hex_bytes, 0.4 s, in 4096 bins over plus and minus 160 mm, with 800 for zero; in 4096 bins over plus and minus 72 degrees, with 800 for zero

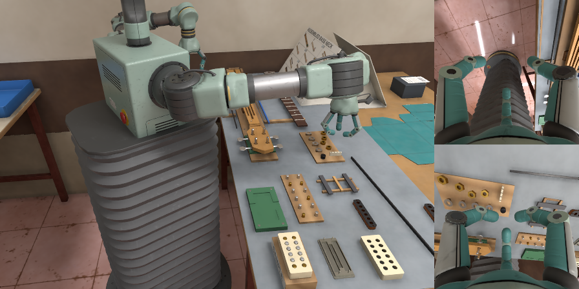R 405 596 971, 0 100 0, -28 0 -96, 31, tips 0 -24 133, 20 12 133, -20 11 132. L -127 521 1405, 1 100 0, 92 -1 39, 80, tips 0 48 147, 42 -24 146, -41 -24 146. Base. Camera 709, -1 55 84, 100 2 0

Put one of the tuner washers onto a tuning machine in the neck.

7FE7FB800800800800C878008008008008008008008008007FB7FB8008008008006F8800800800800800800800800800793774954
